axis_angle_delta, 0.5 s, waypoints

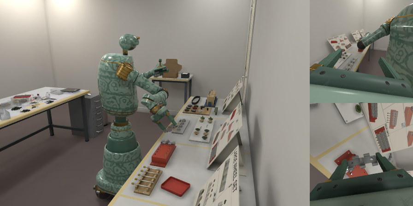R 326 -583 934, 60 -33 -73, 53 -52 67, 84. L 361 107 1157, -10 -99 -7, -96 11 -25, 110. Base. Camera 109 -1854 1469, 10 95 -28, 99 -10 -1

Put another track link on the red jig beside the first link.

right position: -1.1 -3.8 2.7; rotation: -0.55 0.50 0.67 38.9; gripper: 7.4
left position: 0.0 0.0 0.0
